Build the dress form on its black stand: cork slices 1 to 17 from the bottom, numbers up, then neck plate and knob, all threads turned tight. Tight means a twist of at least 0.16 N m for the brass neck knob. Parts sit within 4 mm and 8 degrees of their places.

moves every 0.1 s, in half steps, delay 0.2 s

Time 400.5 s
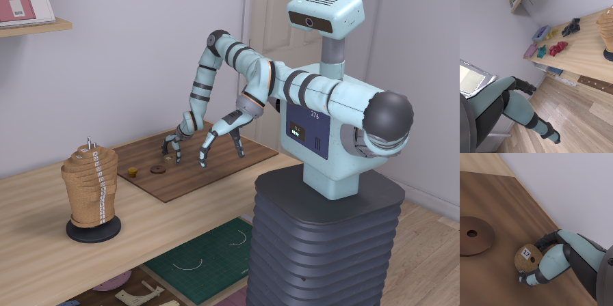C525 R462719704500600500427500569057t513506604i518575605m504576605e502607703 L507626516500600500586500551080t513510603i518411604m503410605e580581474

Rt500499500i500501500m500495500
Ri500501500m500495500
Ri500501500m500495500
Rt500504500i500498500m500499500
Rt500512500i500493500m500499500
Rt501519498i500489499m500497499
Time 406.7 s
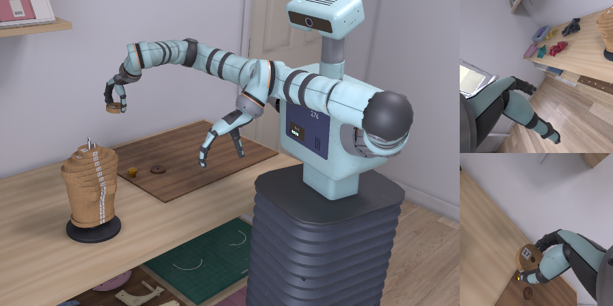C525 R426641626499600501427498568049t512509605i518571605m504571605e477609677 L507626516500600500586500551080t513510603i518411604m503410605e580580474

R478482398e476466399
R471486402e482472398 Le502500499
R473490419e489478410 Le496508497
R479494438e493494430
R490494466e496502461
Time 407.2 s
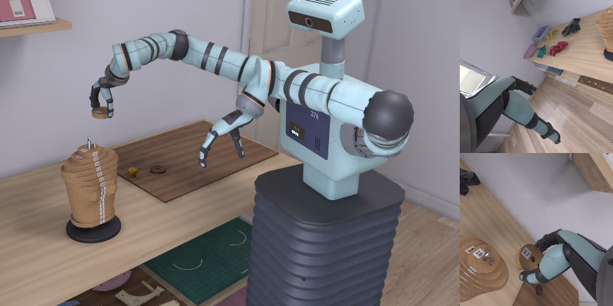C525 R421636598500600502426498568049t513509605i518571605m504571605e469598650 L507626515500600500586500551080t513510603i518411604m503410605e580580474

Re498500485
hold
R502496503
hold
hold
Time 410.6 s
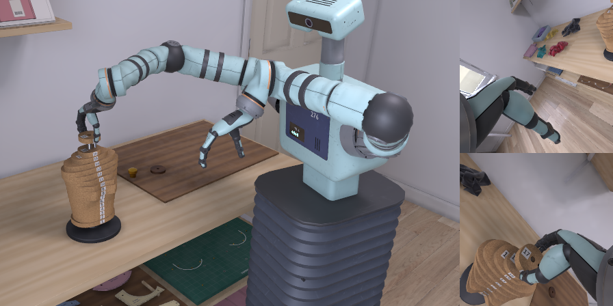C525 R416649587500600502426499567049t513509605i518571605m504571605e467604638 L507626515500600500586500551080t513510603i518411604m503410605e580581473

R501504502498498501500
R501506502
R503506501
R502506499
R502504499
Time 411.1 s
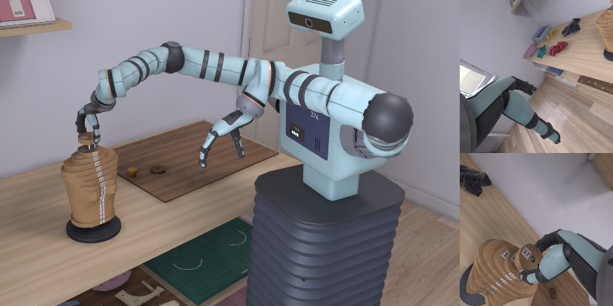C525 R415650587500600501426499567049t513509605i518571605m504571605e467604639 L507626515500600500586500551080t513510603i518411604m503410605e580581473

R503500501
hold
hold
R503504501
R503512501
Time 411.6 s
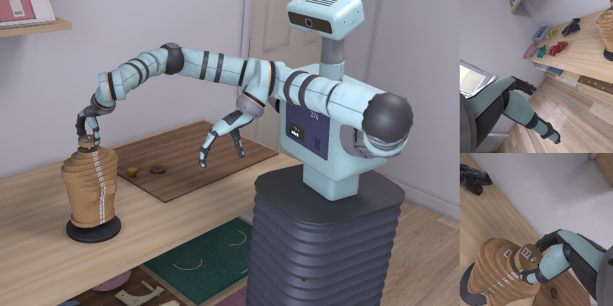C525 R415652587500600501425499567049t513509605i518571605m504571605e466605639 L507626515500600500586500551080t513510603i518411604m503410605e580581473

R503514501
R503514501t500514498i500491499m500494499
R503508501t500505500i500497500m500498500
R503502501t500499500i500501500m500501500
Rt500499500i500502500m500502500
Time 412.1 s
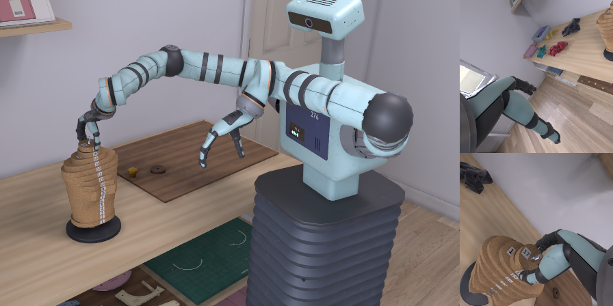C525 R415655587500600501426499567049t513509604i518571605m504570605e466607639 L507626515500600500586500551080t513510603i518411604m503410605e580581473

R503498501t500499500i500502500m500502500
Rt500498500i500502500m500502500
Rt500494500i500505500m500505500
Rt500493500i500505500m500505500
Rt500495500
Re497522495
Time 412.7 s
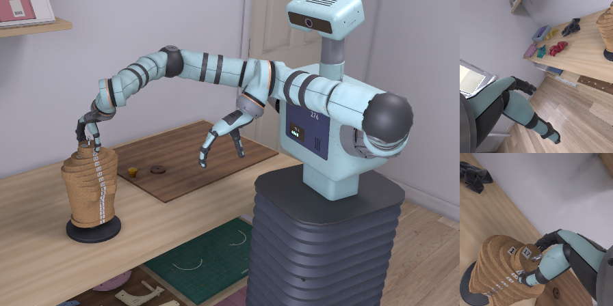C525 R415656587500600501425499567057t513505605i518575605m504574605e466607639 L507626515500600500586500551080t513510603i518411604m503410605e580581473

Re495548496
Re495562496
Re497566490
Re500564488
Rt500501500e504562482
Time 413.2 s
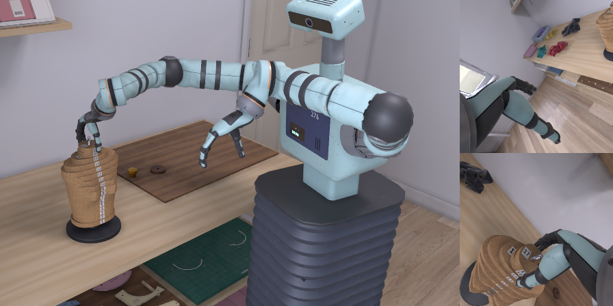C525 R415656587500600501425500567066t513500605i518578605m504578605e465615639 L507626515500600500586500551080t513510603i518411604m503410605e580581473

Re507564476
R505498502503500501500e509556475
Re505534481
R503496501
R503496501
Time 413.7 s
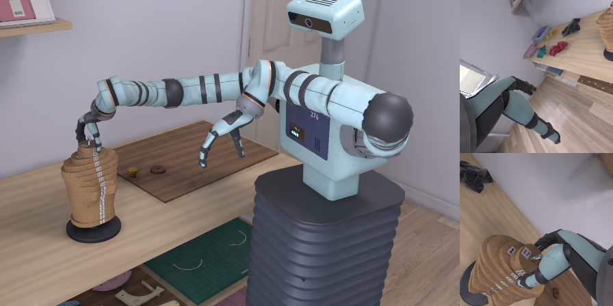C525 R415656587500600501425499567065t513501605i518578605m504578605e467631635 L507626515500600500586500551080t513510603i518411604m503410605e580581473

hold
hold
R504470500
R504444500498500501500e491438505
R505434502e492422507
R509438509t500499500m500501500e497426515
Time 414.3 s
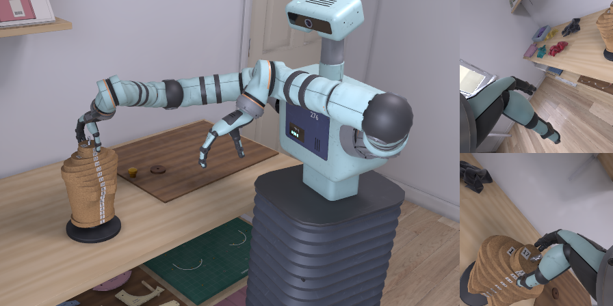C525 R415654587500600502425499567065t513501605i518578605m504578605e466630635 L507626515500600500586500551080t513510603i518411604m503410605e580581473

R518472536497496499500e500452550
R526514563497490499500e505480582
R530540579499488498500e512502596
R532552585500488500500
R534556586500488500500
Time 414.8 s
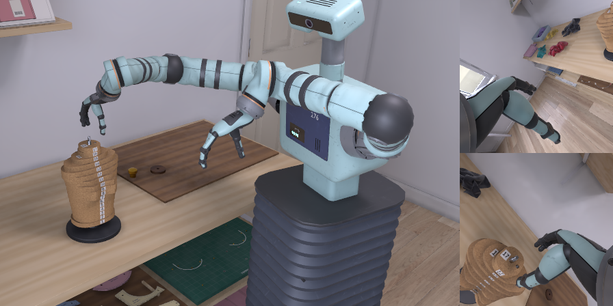C525 R418646594499600500423499564066t513500605i518578605m504578605e466614647 L507626515500600500586500551080t513510603i518411604m503410605e580581473

R535556584501486497500
R534554582501486497500
R535554584500488500500
R533554584500488500500
R533554584500488500500
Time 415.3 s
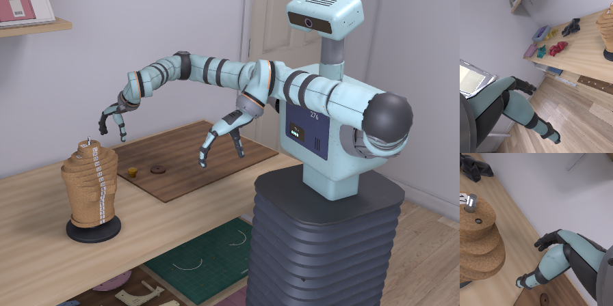C525 R427661617500600500416500554066t513500604i518578605m504579605e474620674 L507626516500600500586500551080t513510603i518411604m503410605e580581473

R535554584500488500500
R534554582501488497500
R534552582501488497500
R534552582500488500500
R534554582498486501500
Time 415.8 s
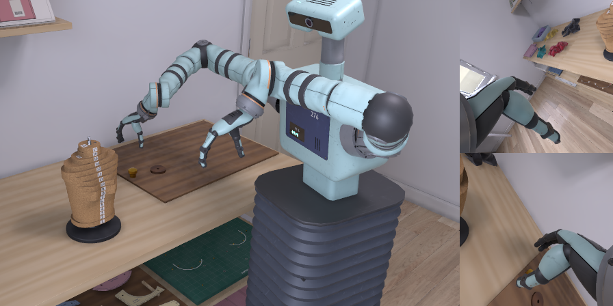C525 R436677640500600500410500543066t513500605i518578605m504579605e490614694 L507626516500600500586500551080t513510603i518411604m503410605e580581473

R534554582499486498500
R533554580499488498500
R533554580498490501500
R530548570500490500500
R525542557500492500500
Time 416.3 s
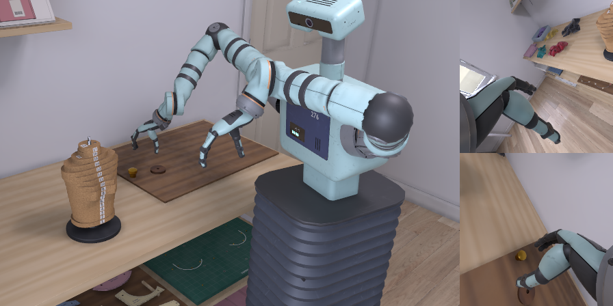C525 R444693663500600500405500532066t513500605i518578605m504579605e501600699 L507626516500600500586500551080t513510603i518411604m503410605e580581473

R520536544500496500500
R514530533500498500500
R513526527
R511526524
R508514514
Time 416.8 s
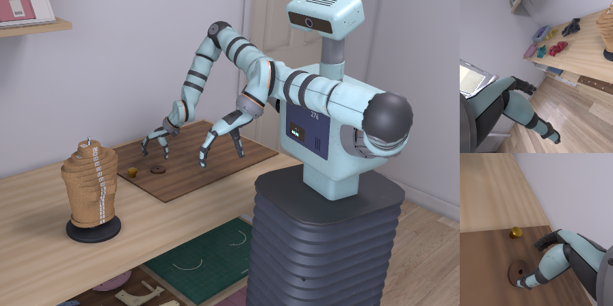C525 R450705678500600499403501526066t513500605i518578605m504579605e502600700 L507626516500600500586500551080t513510603i518411604m503410605e580581473

hold
hold
hold
hold
hold
R502496499
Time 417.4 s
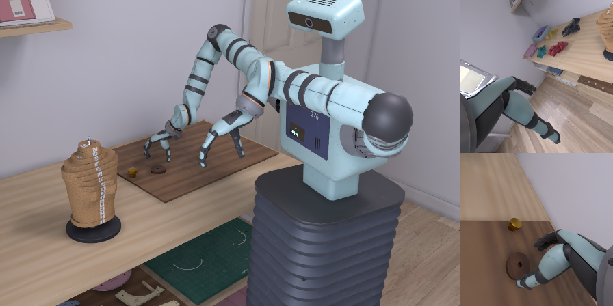C525 R451709681500600499403500526066t513500605i518578605m504579605e502602701 L507626516500600500586500551080t513510603i518411604m503410605e580581473

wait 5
R503516498
R503536498501498502500
R504536500
R504526500t500503500i500497500m500497500
R502520499i500498500m500499500
